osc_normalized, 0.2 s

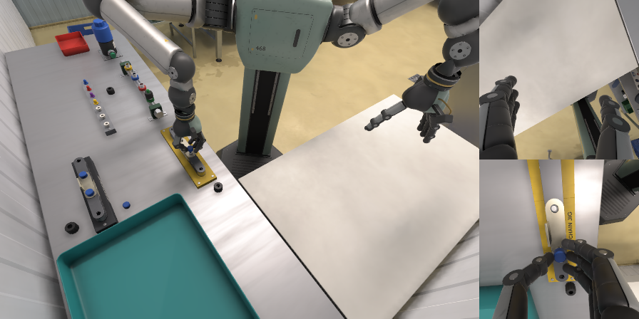R 436 -269 86, 0 -1 -100, -63 77 0, 17, tips 0 -17 144, 23 13 145, 0 18 147, -23 11 145. L 477 336 315, 0 0 -100, 0 -100 0, 126, tips 0 76 145, 23 -74 147, 0 -74 147, -23 -74 147. Base. Camera 984 -79 765, -60 -1 -80, -9 99 6

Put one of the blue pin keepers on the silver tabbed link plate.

[0.023, -0.002, -0.020, 0.009, 0.002, 0.000, 0.96, 0.000, 0.000, 0.000, 0.000, 0.000, 0.000, 0.000, 0.000, 0.000, 0.000, 0.000, 0.000, 0.000, 0.000, 0.000, 0.000, 0.000, 0.000, -1.00, 0.000, 0.000, 0.000, 0.000, 0.000, 0.000, 0.000, 0.000, 0.000, 0.000, 0.000, 0.000, 0.000, 0.000, 0.000]
